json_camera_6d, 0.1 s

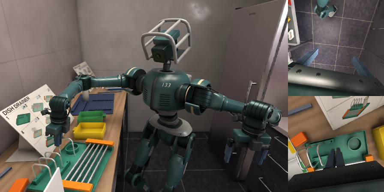R -405 220 755, -23 90 37, 14 -35 93, 5. L 377 242 610, -3 93 36, 100 5 -4, 110. Base. Camera 604, 3 -93 -35
{"right": {"position": [-0.405, 0.220, 0.755], "rotation": [-0.964, -0.261, 0.042, 0.135, -0.350, 0.927], "gripper": 0.005}, "left": {"position": [0.377, 0.242, 0.610], "rotation": [0.058, -0.356, 0.933, 0.998, 0.050, -0.043], "gripper": 0.110}, "base": [0.000, 0.000, 0.000]}

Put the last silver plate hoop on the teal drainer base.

{"right": {"position": [-0.427, 0.230, 0.747], "rotation": [-0.962, -0.271, 0.038, 0.135, -0.349, 0.927], "gripper": 0.000}, "left": {"position": [0.377, 0.243, 0.610], "rotation": [0.058, -0.355, 0.933, 0.998, 0.050, -0.043], "gripper": 0.110}, "base": [0.000, 0.000, 0.000]}
